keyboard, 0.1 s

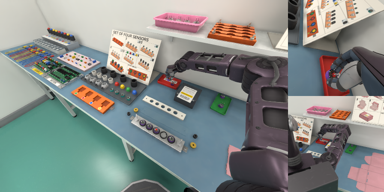R 157 415 555, 0 100 6, -29 -6 95, 19, tips 13 23 104, 19 55 106, 5 55 105, -8 36 47, -18 35 43. Base. Head -12 46. Camera 518, 0 72 69, 100 0 0

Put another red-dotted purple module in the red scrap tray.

> d5 f10 w20 e5 x15
